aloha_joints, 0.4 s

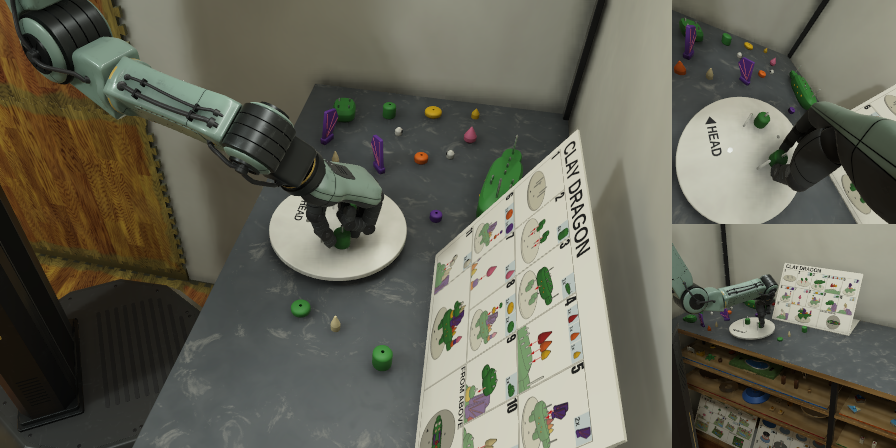R joints 54 16 76 33 -74 -65, 485 -363 51, 0 0 -100, 99 11 0, 11, tips 20 35 148, 21 77 150, 9 54 76, -13 51 68. Torso joints 778. Base. Camera 251 -992 715, 24 68 -69, 94 -34 -1
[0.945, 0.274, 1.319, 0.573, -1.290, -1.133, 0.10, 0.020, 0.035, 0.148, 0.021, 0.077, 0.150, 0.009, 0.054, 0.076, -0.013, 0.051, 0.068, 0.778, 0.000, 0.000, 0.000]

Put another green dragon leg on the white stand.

[0.945, 0.275, 1.318, 0.573, -1.290, -1.134, 0.12, 0.020, 0.032, 0.148, 0.021, 0.079, 0.150, 0.009, 0.053, 0.076, -0.013, 0.050, 0.068, 0.778, 0.000, 0.000, 0.000]
